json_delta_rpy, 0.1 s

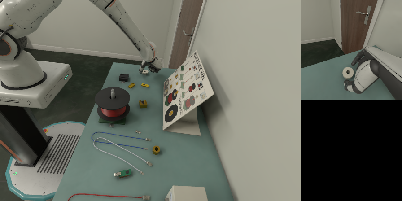R 615 384 42, -32 33 -89, 72 70 0, 43, tips 22 22 174, 22 110 174, 9 62 106, -14 57 94, -31 55 84. Base. Camera 610 -549 574, 6 75 -66, 99 2 11

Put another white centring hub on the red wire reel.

{"arm": {"position": {"x": -3.3, "y": 3.7, "z": -8.7}, "grip": 0.29, "thumb": {"thumb_x": 0.1, "thumb_y": -0.4, "thumb_z": 1.9}, "index": {"index_x": 0.0, "index_y": -0.8, "index_z": -2.8}}}
